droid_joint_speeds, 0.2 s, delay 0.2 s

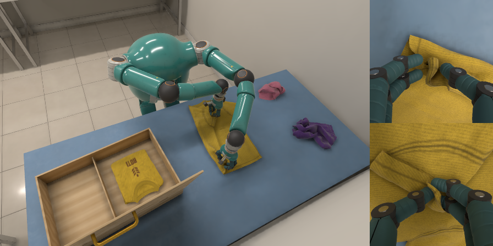R joints 133 1 -90 76 -76 74 100, 337 228 29, 1 -1 -100, -100 0 -1, 0, tips 0 -4 142, 12 8 145, -12 6 144. L joints 124 44 -104 62 -66 74 -115, 642 134 42, 1 -1 -100, -90 -43 0, 22, tips 0 20 145, 12 -19 147, -12 -19 147. Torso joints 383. Base. Camera 969 -271 1030, -52 26 -82, 37 93 5

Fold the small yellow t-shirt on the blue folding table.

[0.00, 0.00, 0.00, -0.01, 0.00, 0.00, 0.00, 1.00, 0.000, 0.000, 0.000, 0.000, 0.000, 0.000, 0.000, 0.000, 0.000, 0.00, 0.00, 0.00, 0.00, 0.00, 0.00, 0.00, 0.88, 0.000, -0.023, -0.008, 0.000, 0.028, -0.010, 0.000, 0.027, -0.010, 0.000, 0.000, 0.000, 0.00]
